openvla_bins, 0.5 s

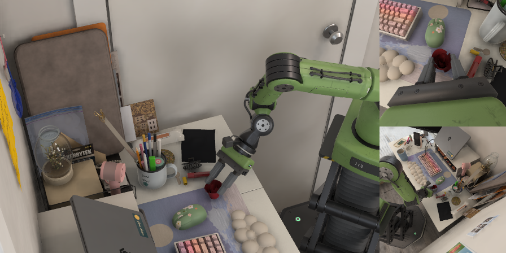R 75 171 1834, -58 80 13, -70 -58 43, 39. Camera 1467, 0 -70 -71

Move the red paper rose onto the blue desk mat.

128 128 129 128 129 128 189
